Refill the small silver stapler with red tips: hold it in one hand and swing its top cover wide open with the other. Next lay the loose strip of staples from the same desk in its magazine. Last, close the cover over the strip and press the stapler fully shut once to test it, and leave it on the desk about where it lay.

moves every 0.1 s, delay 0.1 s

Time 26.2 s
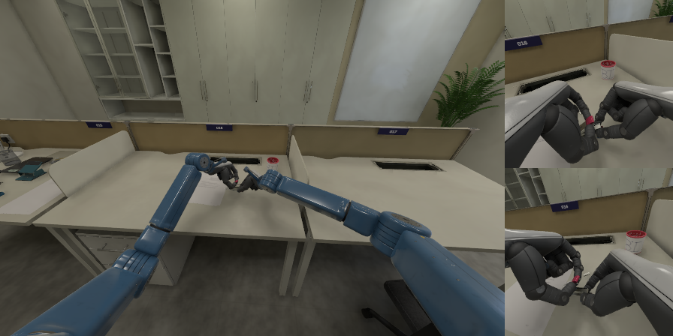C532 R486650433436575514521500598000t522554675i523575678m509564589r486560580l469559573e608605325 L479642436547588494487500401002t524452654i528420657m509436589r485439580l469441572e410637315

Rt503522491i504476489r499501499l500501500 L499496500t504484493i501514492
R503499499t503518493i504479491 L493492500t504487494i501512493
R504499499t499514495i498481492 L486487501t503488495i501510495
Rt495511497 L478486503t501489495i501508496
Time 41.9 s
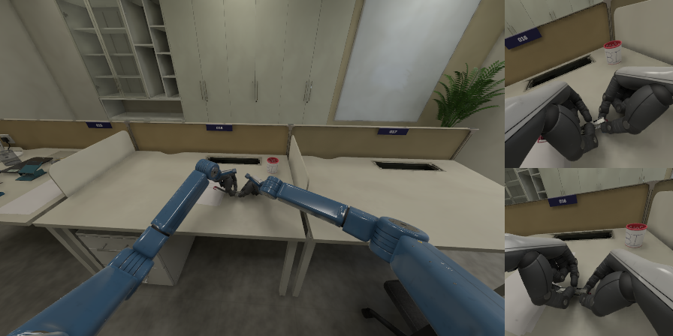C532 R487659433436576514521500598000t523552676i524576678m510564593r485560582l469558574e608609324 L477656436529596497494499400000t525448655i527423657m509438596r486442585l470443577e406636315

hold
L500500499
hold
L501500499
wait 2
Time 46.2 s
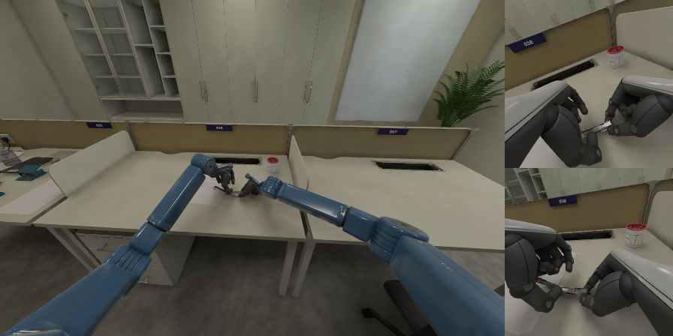C532 R487659433436576514521500598000t523552676i523577678m510564593r485560582l469558574e608609324 L471647437531595497493499400028t523468655i523399657m509438606r486443594l469445584e402633316

L459490507499506490500
L457498507499506488500
L457502507499505489500
Rt500505498i501495498m500500499 L465503506500503493500
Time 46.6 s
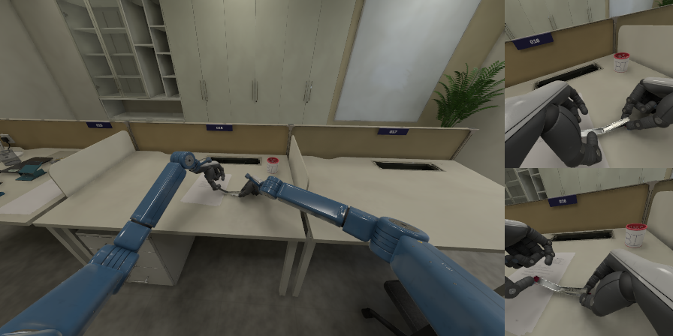C532 R487659433436576514521500598000t523552676i523577678m510564593r485560582l469558574e608609324 L454645440544589492484500401028t523468655i523399657m509438606r486443594l469445584e394630314

R501499499t500504499i501496499r500500499 L475503504
Rt500505498i501495498l500501499 L486502501500500500500
Rt499504499i500496499
Rl501500500
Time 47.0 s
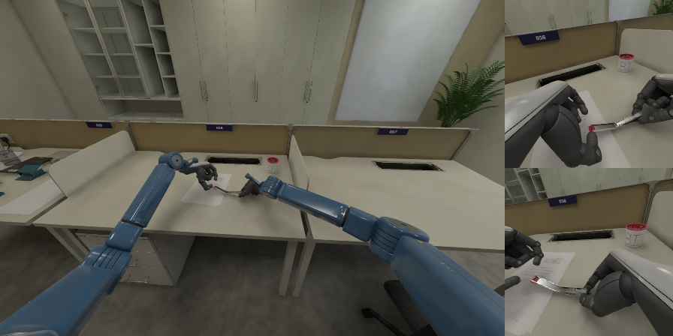C532 R487659433436576514521500598000t523552676i523576678m510564592r485560581l469559574e608609324 L447646442546588492483500401028t523468655i523399657m509438606r486443594l469445584e392629313

Rr500500501
Rt500504499m500500501l501499501
hold
hold
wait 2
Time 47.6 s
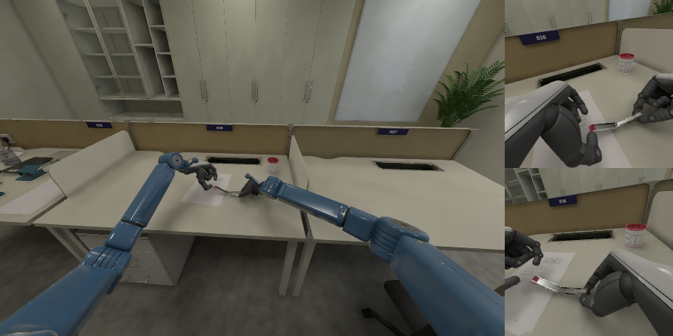C532 R487659433436576514521500598000t523552676i523576678m510564593r486560582l469558575e608609324 L447646442546588492483500401028t523468655i523399657m509438606r486443594l469445584e392629314

L505507499t501494500i500503500
L508515498t501492500i500505500
L509519497i501505500
L507517498i501505500
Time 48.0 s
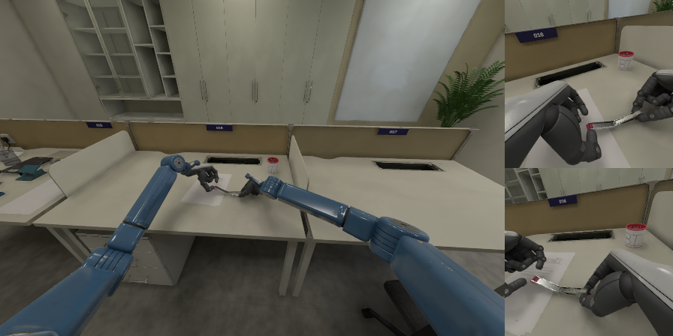C532 R487659433436576514521500598000t523551676i523576678m510564593r486560582l469558575e608609324 L449651441546588492483500401019t524461655i524403657m509438606r486443594l469445584e393631312

L506514498i500505500
L505509499t500499500i500505500
L503503499t500498500i500505500
Li501505500
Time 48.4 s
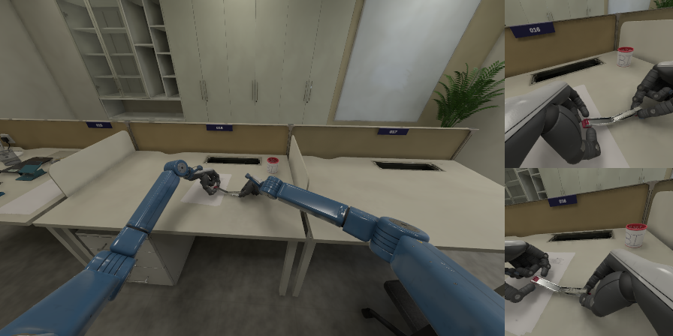C532 R487659433436576514521500598000t523551676i523576678m510564593r486560582l469558575e608609324 L451656441546588492483500401014t524459655i524409657m509438605r486443594l469445584e395633312

Lt501497500i501505500
Lt500497500i500505500
Lt500497500i500505500
Lt500497500i501506500
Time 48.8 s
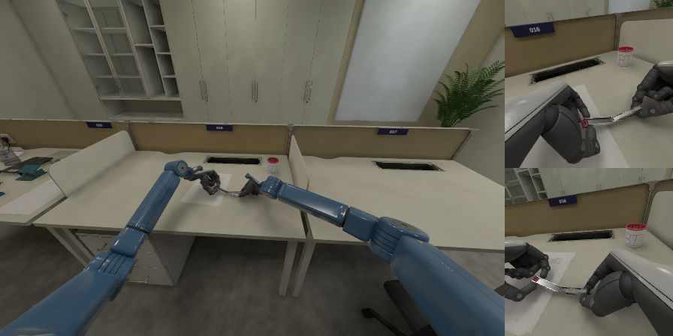C532 R487659433436576514521500598000t523551676i523576678m510564593r486560582l469558575e608609324 L451656441546588492483500401008t524456655i525414657m509438605r486443594l469445584e395633311

Lt500496500i501506500
Lt500496500i501506500
Lt500500499i500501499
Lt500498498i500503497m500500498r500500498l501500499
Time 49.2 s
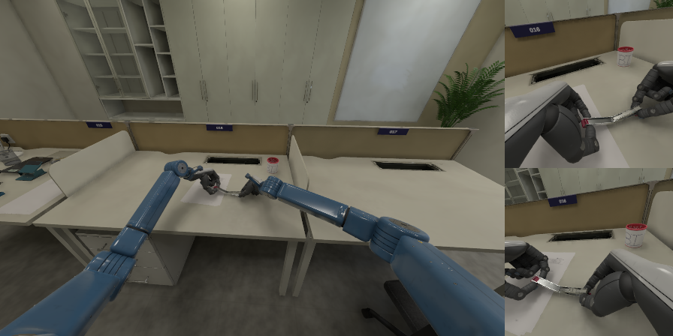C532 R487659433436576514521500598000t523551676i523576678m510564593r486560582l469558575e608609324 L451656441546588492483500401005t524454655i526419657m509438605r486443594l469445584e395633311

Lt501495497i501506496m500501495r500500496l501499496
Lt501493497i501507496r500500496
L501498499i501506497m500500495r500500496l501499496
Lt501492498i501507497m500500495r500500496l501499497
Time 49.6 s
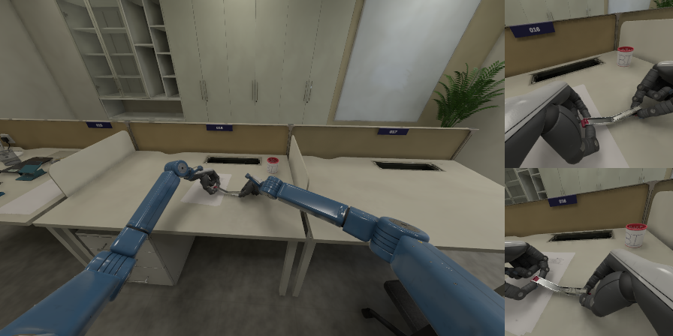C532 R487659433436576514521500598000t523551676i523576678m510564593r486560582l469558575e608609324 L451656441546588492483500401003t525453654i526420656m509439599r486443589l470443579e395633311

Lr500499496l501499497
Lm500500496r500499496l500499497
L501497499m500500496r500499496l500499497
L503493498
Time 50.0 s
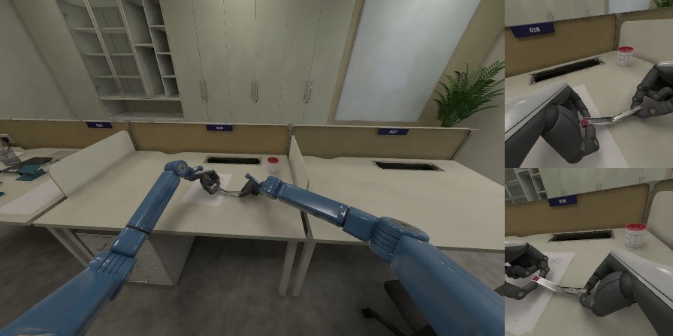C532 R487659433436576514521500598000t523551676i523576678m510564593r486560582l469558575e608609324 L451656441546588492483500401002t525453654i526420657m509439594r486442584l470442576e395633311

L506488498m500499496r500499496l500499497
L511483497
L516480497
Ri501495498 L523480496m500498498r499498498l500499499
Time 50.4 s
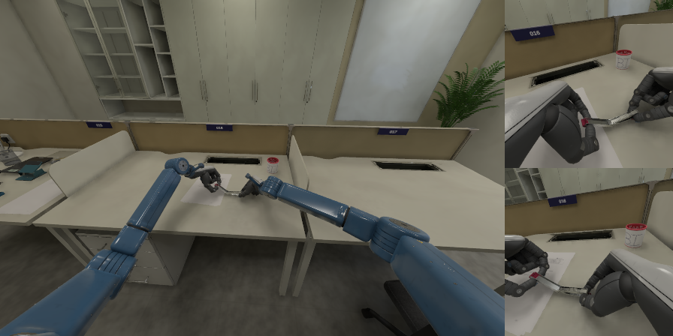C532 R488659433436576514521500598000t523551676i523576678m510564593r486560582l469558575e608609324 L454650440546588492483500401003t524453654i526420657m509438590r486441581l469441573e395632313

Rt499506498i501494498m500500499r500500499l500501499 L527482494500501500500
Rt499504499i500496499 L531488493
Rl501500500 L533492493
L534499493
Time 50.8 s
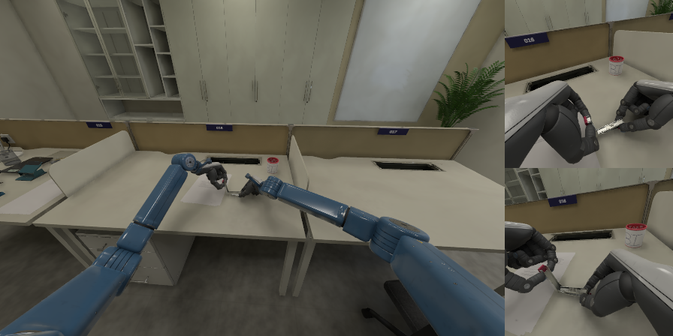C532 R487659433436576514521500598000t522552676i523576678m510564592r486560581l469559574e608609324 L466645438546588492483500402004t525453654i526420657m509436589r486440579l469440572e400633315

R500499499t500505499i501495498 L532505493
Rt500504499i501496498m500500501r500500501 L528511494
Ri501495498 L524513495
Ri501496499r500501500 L519514496
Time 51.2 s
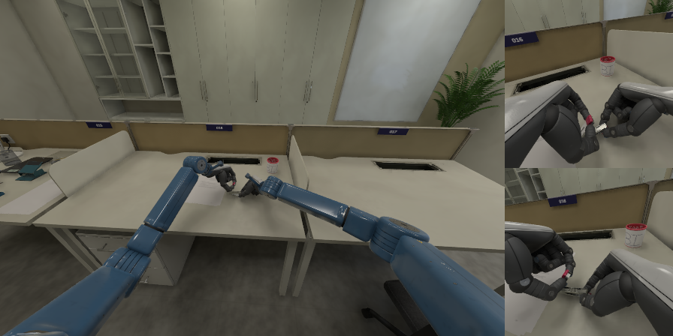C532 R487659433436576514521500598000t522552676i523576678m510564593r486560582l469558574e608609324 L478649436546588492482500402004t524453654i526420657m509436589r486440579l469440572e405636315

Rt500505499i501495499m500500499r500500499 L515513496
Rt500504499i501495499 L509511497
Rt500505498i501494498 L506509498
Rt500506498i501493497m500500499r500501499l500501499 L505507498
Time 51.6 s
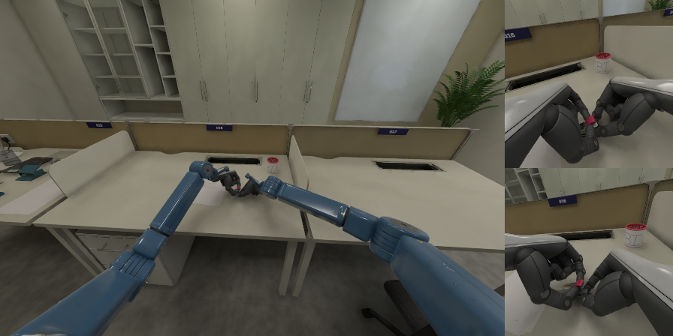C532 R487659433436576514521500598000t522552676i524576678m510564592r486560582l469558574e608609324 L482655436546588492482500402004t524453654i526420657m509436589r486440579l469440572e408638313

Rt499504499i500496498 L504505498
Rt500504499
Ri501495499m499500500r500499500l501500501
Ri501495499m499499501
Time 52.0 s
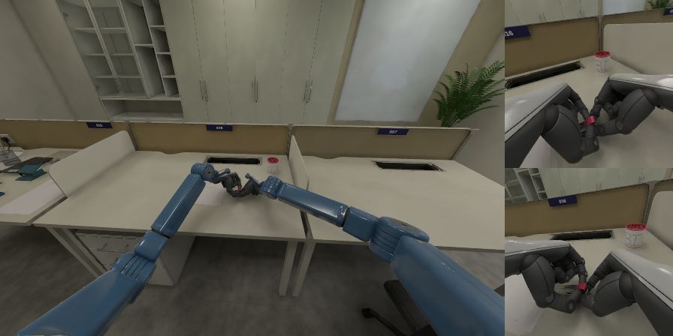C532 R487659433436576514521500598000t522552676i523577678m509564591r486561581l469559574e608609324 L483656435546588492482500402004t524453654i526420657m509436589r486440579l469440572e408639313

Rr500499501l501499501
Rt500503499i501496498 Lt500495498i501506498
Rt500501500i500499500m500501500l500500499 Lt500498499i500502499
Rt500499500i500501500m500501499r500501499l500501499 Lt500501500i500499500
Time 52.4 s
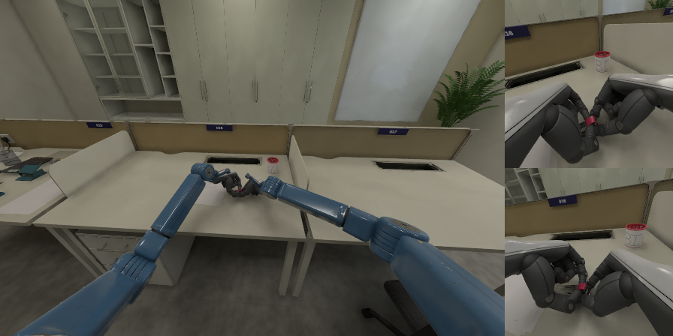C532 R487659433436576514521500598000t523552676i523577678m509563592r486560582l469558574e608609324 L483656435546588492482500402004t524453654i526420657m509436589r486440579l469440572e408639313

hold
Rt500499500i500501500 Lt500501500i500499500
Rt500499500 Lt500501500i500499500
Rt500496500i499503500 Lt501503500i500497500
